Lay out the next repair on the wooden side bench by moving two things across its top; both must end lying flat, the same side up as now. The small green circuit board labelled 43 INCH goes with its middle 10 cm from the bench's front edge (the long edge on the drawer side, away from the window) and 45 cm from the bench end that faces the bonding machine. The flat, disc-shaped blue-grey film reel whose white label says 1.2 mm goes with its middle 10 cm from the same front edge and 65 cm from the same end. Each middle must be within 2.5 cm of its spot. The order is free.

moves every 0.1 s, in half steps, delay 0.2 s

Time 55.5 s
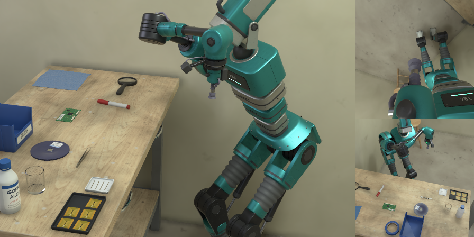C527 R532661601500600500444500583040e486626656

hold
R488506501500502500500
R468514503498508500500
R442522507498514500500
R418530510498518502500
R406538512496520502500
R402540511496522502500
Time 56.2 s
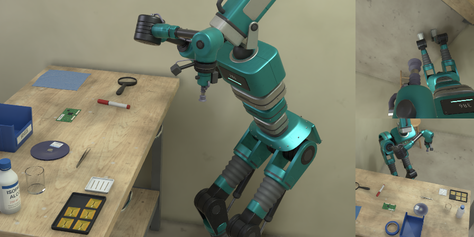C527 R522665602500600499450501587040e482628660

R402540511496522504500
R402538511496522504500
R402538513496522502500
R402540511496522502500e478526543
R402540511496522502500e482522541
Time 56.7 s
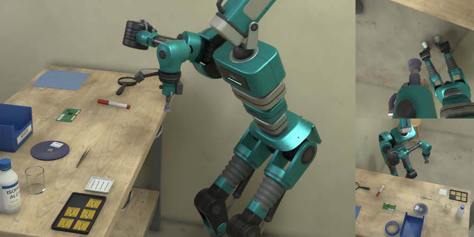C527 R495676605497600496469503595040e471637673

R402538511496522504500
R402538511496522504500
R402540511496522502500
R402538513496522502500
R402538511496522504500
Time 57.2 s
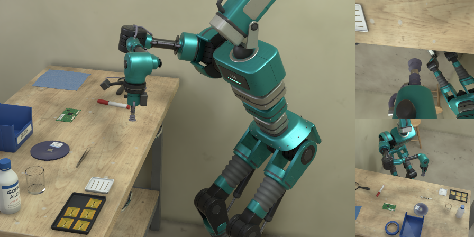C527 R468686608494600493490506599040e466644683

R402538511496522504500
R404540510496522502500e498520500
R404540510496522502500e500520492
R402538511494522504500e501520488
R404536508494522504500
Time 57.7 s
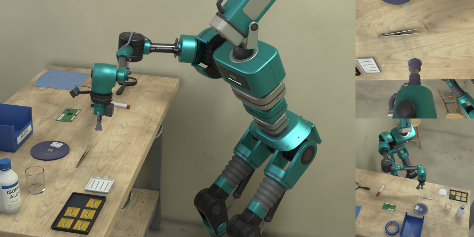C527 R441697612491599492511509599040e465651686

R406536508496522504500
R422532508498518502500
R444522505498512502500
R468512499498508502500
R488504499
